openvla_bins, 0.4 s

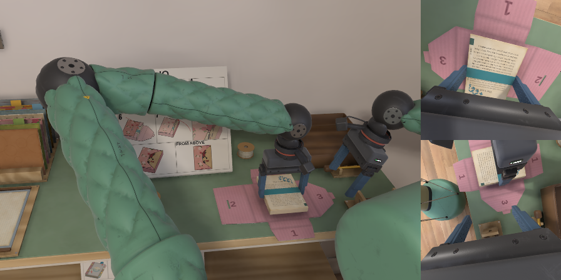R 326 95 1032, -37 77 51, -15 -60 79, 90. L 185 132 1092, -3 84 54, -99 5 -15, 97. Camera 733, 3 -84 -54

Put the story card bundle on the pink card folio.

128 128 128 128 128 128 209 129 131 129 128 128 128 203
